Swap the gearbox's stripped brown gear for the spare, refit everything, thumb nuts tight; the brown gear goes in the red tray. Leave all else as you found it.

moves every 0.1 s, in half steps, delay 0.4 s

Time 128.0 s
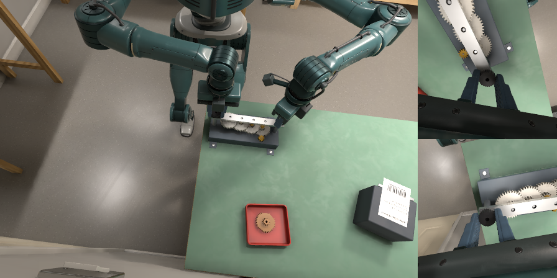C566 R511660344500600499599500485027e439603367 L560660338501600500577499563027e619609384

R501500504500608498500 L498502500500608500500e500502500
R501500504500600500510 L498500500500600500510
R500498502500562500500 L498500500500564500500
R500498500500524500500 L500498500500526500500
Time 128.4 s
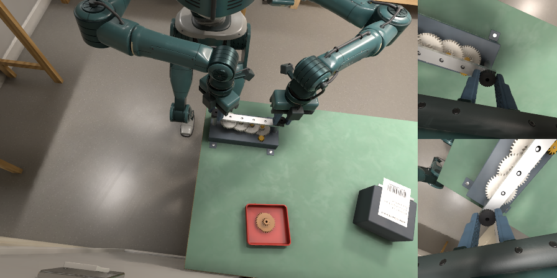C566 R511660344500600499558500419027e440602368 L560660338500600500599500490027e619609384

R500498498
hold
hold
hold
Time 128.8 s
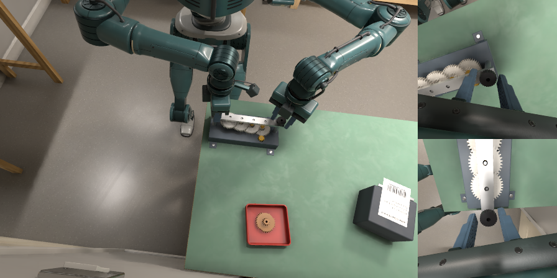C566 R511660345500600500505500400037e440600368 L560660339500600500577500436037e619609384

hold
R500500500500456500500 L500500500500456500500
R500500500500412500500 L500500500500412500500e498494499
R500500500500394500500 L498500500500392500500
R500500500502392500500 L498500500500392500500
R500500502502392500500 L500502502500392500500
